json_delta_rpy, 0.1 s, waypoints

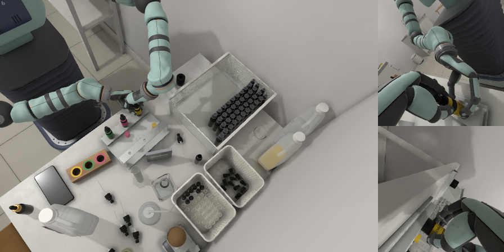R 517 208 47, 95 7 -30, -7 100 0, 17, tips 14 21 105, 21 51 105, 7 50 105. L 521 203 88, 0 0 -100, 46 89 0, 14, tips 14 -26 104, 20 -53 105, 6 -53 105. Base. Camera 917 9 928, -23 32 -92, 66 74 9

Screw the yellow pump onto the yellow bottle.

{"right": {"position": {"x": 0.3, "y": 0.4, "z": -1.1}, "rotation": {"roll": -0.1, "pitch": 0.1, "yaw": -0.3}, "grip": 0.03, "thumb": {"thumb_x": 2.5, "thumb_y": 32.2, "thumb_z": -13.0}, "index": {"index_x": -3.5, "index_y": -14.3, "index_z": -5.6}, "middle": {"middle_x": -3.0, "middle_y": -15.8, "middle_z": -8.0}}, "left": {"position": {"x": -0.4, "y": -1.1, "z": 0.7}, "rotation": {"roll": 0.2, "pitch": 0.1, "yaw": 0.0}, "grip": 0.00, "thumb": {"thumb_x": -0.6, "thumb_y": -13.6, "thumb_z": -4.6}, "index": {"index_x": -1.0, "index_y": 5.9, "index_z": -1.9}, "middle": {"middle_x": -0.4, "middle_y": 5.5, "middle_z": -2.3}}, "base": {"forward": 0.1, "left": 0.1, "turn_left": 0.0}}
